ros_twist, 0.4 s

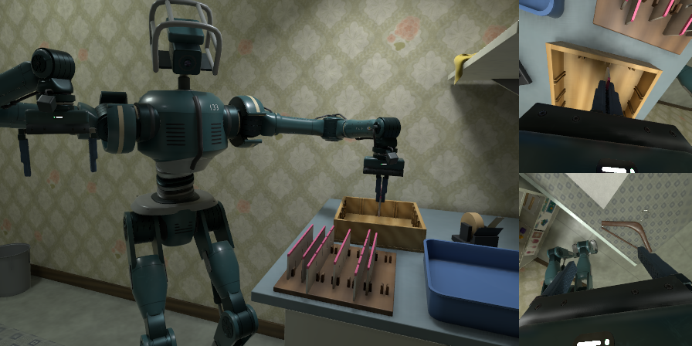R 307 -370 1049, 0 0 -100, 0 -100 0, 110. L 452 455 923, -2 0 -100, -76 -65 1, 3. Base. Camera 1161 -403 1180, -84 51 -18, 52 86 2

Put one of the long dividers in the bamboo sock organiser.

right_twist: {linear: {x: 0.000, y: 0.000, z: 0.000}, angular: {x: 0.00, y: 0.00, z: 0.00}}
right_gripper: {position: 0.110}
left_twist: {linear: {x: 0.002, y: -0.002, z: -0.023}, angular: {x: -0.02, y: -0.02, z: 0.00}}
left_gripper: {position: 0.000}
cmd_vel: {linear: {x: 0.000, y: 0.000}, angular: {z: 0.000}}
